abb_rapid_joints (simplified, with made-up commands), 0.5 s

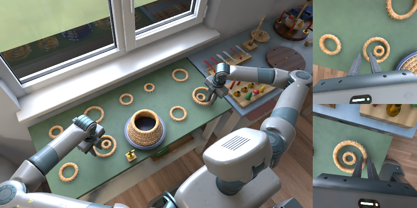R joints 74 73 -84 120 -99 84 -48, 476 -417 33, 0 0 -100, -100 -9 0, 17. L joints 92 52 -103 118 -94 80 -89, 527 269 56, 0 0 -100, 42 -91 0, 30. Torso joints 608. Base. Camera 31 286 1131, 45 -32 -83, -53 -85 4
T_ROB_R: MoveAbsJ [74.0,73.0,-84.1,119.8,-98.8,83.9,-48.0], v10, fine, tool0;
T_ROB_R: g_MoveTo 17.0;
T_ROB_L: MoveAbsJ [92.4,52.1,-102.6,118.0,-94.2,79.9,-88.9], v10, fine, tool0;
T_ROB_L: g_MoveTo 30.1;
Set_torso [608.1];
Set_base [0.0,0.0,0.0];

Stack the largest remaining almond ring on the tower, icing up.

T_ROB_R: MoveAbsJ [81.3,63.1,-80.7,127.5,-92.4,93.2,-31.0], v300, fine, tool0;
T_ROB_R: g_MoveTo 14.3;
T_ROB_L: MoveAbsJ [92.5,52.1,-102.6,118.0,-94.1,80.0,-88.9], v10, fine, tool0;
Set_torso [606.9];
Set_base [0.0,-0.1,0.0];
